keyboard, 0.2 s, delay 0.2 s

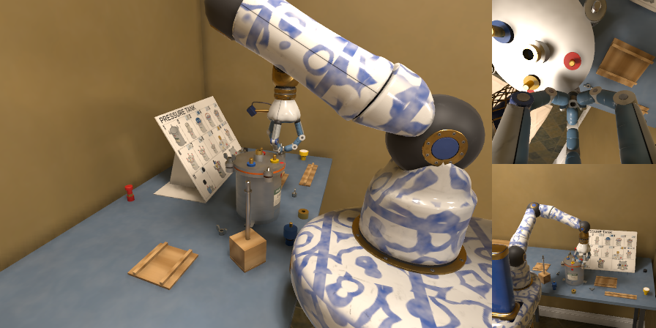R 104 274 771, -1 100 -2, 48 2 88, 15, tips 0 -16 133, 14 6 132, -14 5 134. Base. Camera 453, 0 38 93, 100 0 0

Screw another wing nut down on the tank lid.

> a2 r2 w4 z15 thumb 0 -8 0 index 5 5 0 middle -9 6 -1
